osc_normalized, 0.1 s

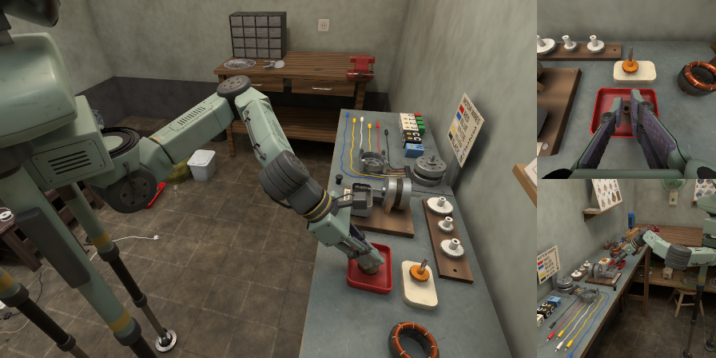R 590 -410 49, 48 -54 -70, -75 -66 0, 12. Base. Camera 243 -603 524, 41 67 -62, 84 -55 -4

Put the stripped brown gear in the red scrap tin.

[-0.004, -0.004, -0.008, 0.000, 0.000, 0.000, 1.00, 0.000, 0.000, 0.000]
